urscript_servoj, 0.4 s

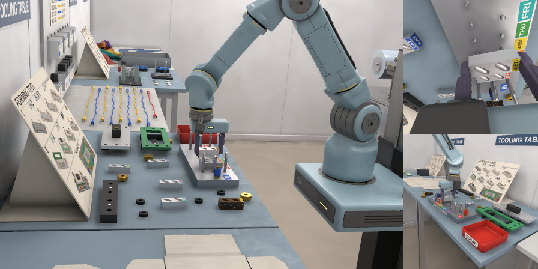R joints -17 33 -27 116 14 43 51, 511 -24 64, 0 1 -100, -100 -2 0, 57. Torso joints 510. Base. Camera 748 1255 480, -18 -94 -27, -98 17 7
servoj([-0.2976, 0.5718, -0.4683, 2.0164, 0.2356, 0.7574, 0.8940])
rq_move(52)
set_torso([0.510])
set_base([0.000, 0.000, 0.0000])

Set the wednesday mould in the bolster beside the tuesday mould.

servoj([-0.2883, 0.5927, -0.4527, 2.0263, 0.2636, 0.7225, 0.8899])
rq_move(86)
